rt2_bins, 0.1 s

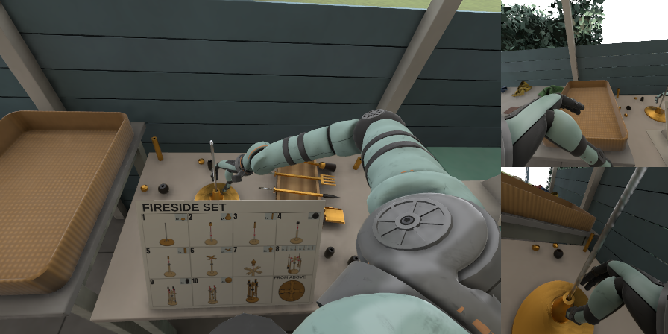R 520 -302 93, 4 36 -93, 100 4 6, 42, tips 13 12 105, 18 66 105, 4 67 105. L 461 359 410, -12 -63 -77, -98 18 0, 81, tips 13 10 103, 18 -89 104, 3 -90 105. Base. Head -39 44. Camera 96 -52 701, 51 -46 -73, -63 -78 5

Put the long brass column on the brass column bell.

0 129 122 141 128 128 115 120 128 128 128 128 128 128 128 128 128 128 128 128 128 128 128 0 128 128 128 128 128 128 128 128 128 128 128 128 128 128
